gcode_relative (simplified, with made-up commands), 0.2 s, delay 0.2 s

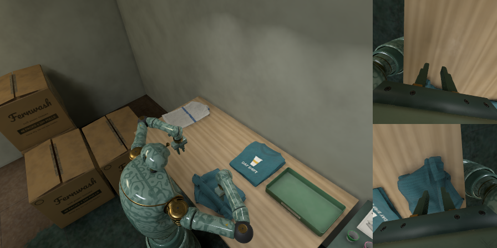R 382 -239 161, -1 0 -100, -100 0 1, 30. L 382 242 158, -1 1 -100, 100 0 -1, 30. Base. Camera -62 -790 1428, 34 66 -67, 81 -57 -14

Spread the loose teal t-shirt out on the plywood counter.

M100 (base) -5.1 -31.0 0.0
